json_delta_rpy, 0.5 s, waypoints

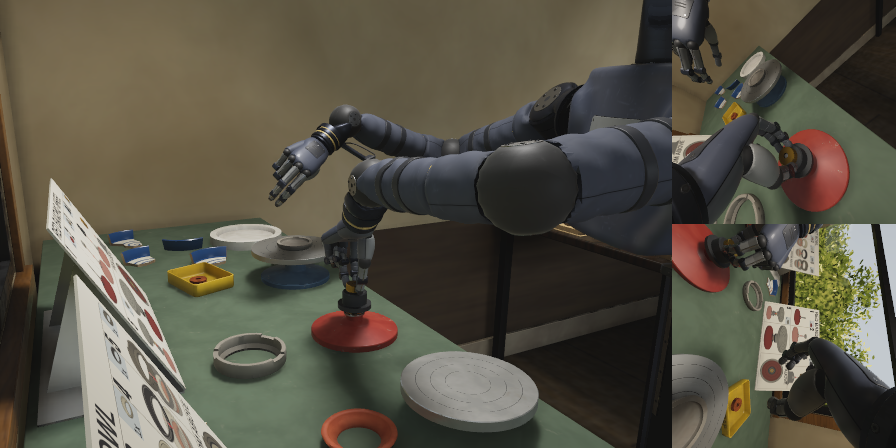R 620 -334 211, 66 -13 -74, 27 96 7, 53, tips 15 13 124, 24 81 125, 6 80 125, -10 40 66, -22 39 59. L 499 -105 98, 0 0 -100, -22 97 1, 22, tips 16 -29 124, 24 -65 125, 6 -66 125, -10 -41 57, -22 -41 52. Base. Camera 644 800 434, -12 -96 -24, -99 12 0

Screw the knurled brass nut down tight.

{"right": {"position": {"x": -0.1, "y": -0.3, "z": 0.1}, "thumb": {"thumb_x": 0.1, "thumb_y": 0.0, "thumb_z": 0.0}, "index": {"index_x": 0.0, "index_y": 0.2, "index_z": 0.0}, "ring": {"ring_x": 0.0, "ring_y": -0.1, "ring_z": 0.0}, "little": {"little_x": 0.3, "little_y": 0.1, "little_z": -0.3}}, "left": {"position": {"x": 0.5, "y": -1.3, "z": -0.2}, "rotation": {"roll": -0.1, "pitch": 0.3, "yaw": -47.8}, "grip": 0.07, "thumb": {"thumb_x": -0.6, "thumb_y": -16.7, "thumb_z": -5.0}, "index": {"index_x": -1.2, "index_y": 7.4, "index_z": -2.0}, "middle": {"middle_x": 0.6, "middle_y": 7.3, "middle_z": -3.0}, "ring": {"ring_x": 0.1, "ring_y": -2.6, "ring_z": -1.7}, "little": {"little_x": 0.0, "little_y": -1.0, "little_z": -1.0}}}
